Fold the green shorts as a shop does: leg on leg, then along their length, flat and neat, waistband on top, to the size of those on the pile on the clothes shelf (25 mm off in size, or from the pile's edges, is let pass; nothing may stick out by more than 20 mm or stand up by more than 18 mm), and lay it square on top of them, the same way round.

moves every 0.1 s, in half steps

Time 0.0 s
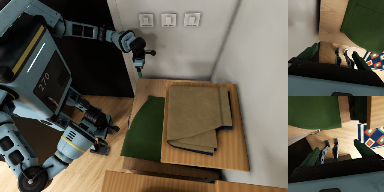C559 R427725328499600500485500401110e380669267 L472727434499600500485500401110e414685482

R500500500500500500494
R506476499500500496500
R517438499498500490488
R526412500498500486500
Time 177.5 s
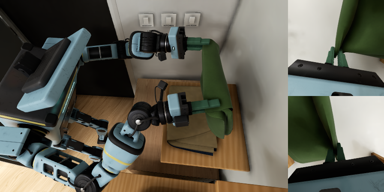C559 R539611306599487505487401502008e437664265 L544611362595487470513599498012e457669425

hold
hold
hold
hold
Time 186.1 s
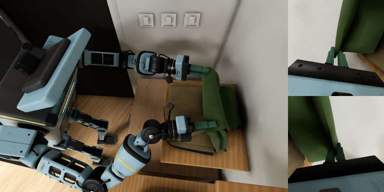C559 R545648305600496505496400500008e434686264 L550648361595496470504600499012e454691426

R500500500
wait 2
R487506501499500503500 L488508503501500502500
R477514503500500504500 L476514504502500504500
R473520503501502506500 L471518504502500506500
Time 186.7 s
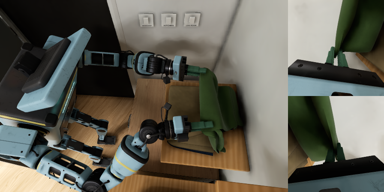C559 R542650306600498505498400500008e433688263 L547650361595498470502600500012e453693428

R473520503501502506500 L473518503501500506500
R473518503500500504500 L473520503501498506500
R473520503500500504500e488508481 L474520505
R473522503501500506500 L474520505502500504500
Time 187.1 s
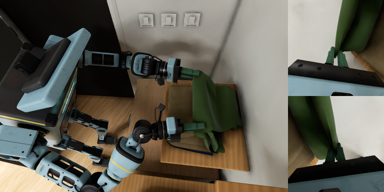C559 R536654306600502504502400500008e431690260 L541654362595502470498600500012e452696430

R473522503501500506500 L474524505501500506500
R474526505501500506500 L473524503501500506500
R475526502502500506500 L475524502501500506500
R475526502502500506500 L476526504501500506500
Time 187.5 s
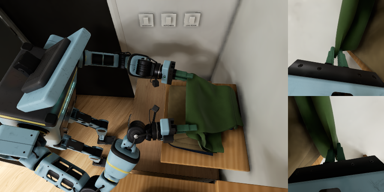C559 R530660307600507504507400499008e428693257 L535659363595507470493600501012e450700433

R474526505501500506500 L474526505501500506500
R474524505500500504500 L474526505502500506500
R474524505500500504500 L474524505502500504500
R476524504501500506500 L476524504500500504500
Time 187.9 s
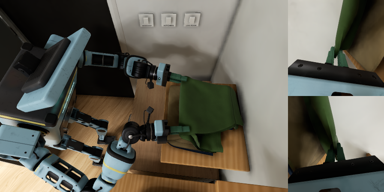C559 R524665308599510504510401499008e426697255 L529665364595511470489599502012e448704435

R476524504501500506500 L476522504500500504500
R476522504 L476520504501500506500
R476522504502500504500 L476520504
R476520504501500506500 L476520504502500504500
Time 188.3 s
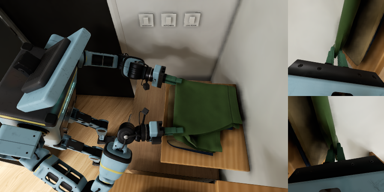C559 R519670309599514504514401498008e423700253 L524670364594514470486599502012e446707437

R477520503501500506500 L476520504502500504500
R486510502 L484510503
hold
R500500500
hold
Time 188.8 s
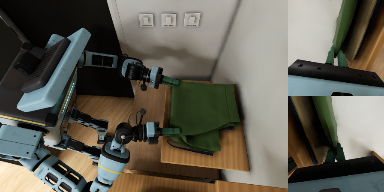C559 R516672309599516504516401498008e422701252 L521672365594516470485599502012e444709439

hold
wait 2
R494506501 L494504502501500502500
R487512501501500502500 L490510502
R487512501 L487512501499498503500
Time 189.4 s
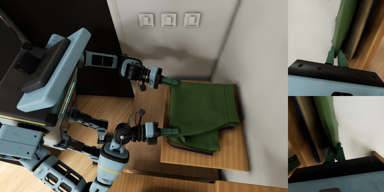C559 R515674309599517504517401498008e421702252 L520673365594517470483599503012e444709439

R490510502501500502500 L490512502499498503500
R492510501 L490510502
R492510501502500504500 L492510501501500502500
R492508501 L494508501
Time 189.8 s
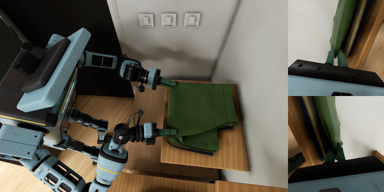C559 R513676309598518504518402497008e420703252 L518675365594518471482598502012e443711439

R494506502 L494506501499500503500
R496504502499500503500
L498500501501502502500
hold
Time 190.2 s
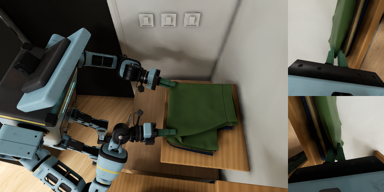C559 R512677310598519504519402498008e420703251 L518676365593519470480598503012e443711440

L500498500500500500500
L500500500
R500498500500500500510 L500500500500500500510
R500492500500500500508 L498496501500500500504
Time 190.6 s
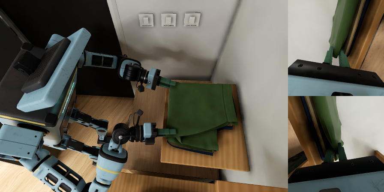C559 R513677310598519504519402498014e420703251 L518676365593519470481598502019e443711440

R500488500500500500512 L498492501500500500507
R500486500 L500488500
R500486500500500500516 L500486500500500500517
R500488500 L500488500
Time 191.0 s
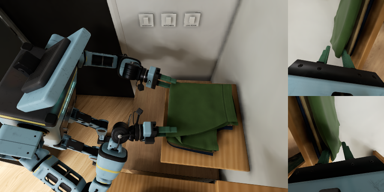C559 R513674310598519504519402498038e421701252 L518673365593519470481598502038e443710439

R497490499500500500507 L497490499500500500506
R493492499 L494492502
R487494499 L488494503
R481496502 L481496506
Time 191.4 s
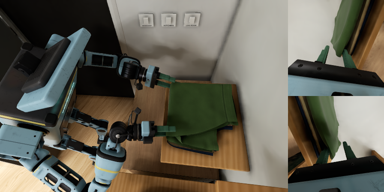C559 R511672309598519504519402498045e422701251 L516672366594519470481598502044e444709439

R474498500500500500503 L475498508500500500504
R470500500 L472500510
R470500500 L469500509
R467500499 L469500509
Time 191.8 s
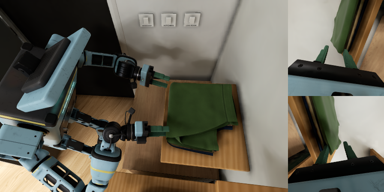C559 R504672310598519504519402498048e420702249 L509672368593519470481598502048e442710441

R465500500 L468500512
R463502501 L465500511
R466502502500500500503 L467502510500500500503
R480500500 L481502506
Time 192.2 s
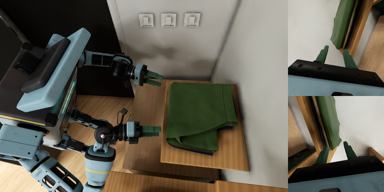C559 R496672310598519504519402498051e417703247 L502672370594519470481598502051e441712444

hold
L500500500
hold
hold
R498500501
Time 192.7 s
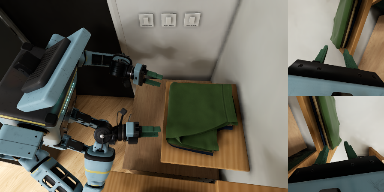C559 R496672309598519504519402498051e417703247 L502672370594519470481598502051e441712444

hold
hold
hold
R503484501501500502500 L501484497501500502500
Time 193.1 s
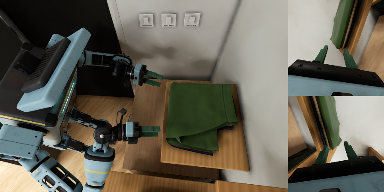C559 R496672310598519504519402498051e417703247 L502672370594519470481598502051e441712444

R506468504502500504500 L504468494501500506500
R509462505501502506500 L507464491501500506500
R511468506501502508500e527466512 L509468485501502506500
R515476509501500508500 L511476485501502508500
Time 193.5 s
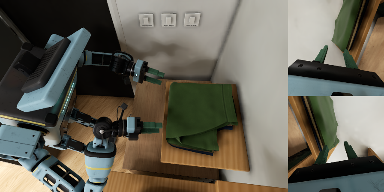C559 R498664311597524504524403496051e422697250 L504664368592524469476597503051e445706440

R519484509501500508500 L514482483501502508500
R529488512502502510500 L528486475501500508500
R541488515502502510500 L540490466502500510500
R551492517503500512500 L548494460501502513500
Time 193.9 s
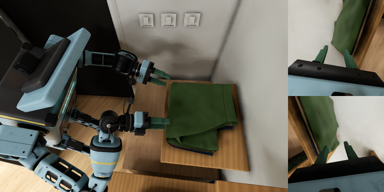C559 R506662314595531503531405495051e428692255 L510662361590531469469595505051e450700433

R554496518503500512500 L554496457501502513500
R548496516502500510500 L551496461502500510500
R540498513501500508500 L540498467501500508500
R530500509501500506500 L527500477501500506500
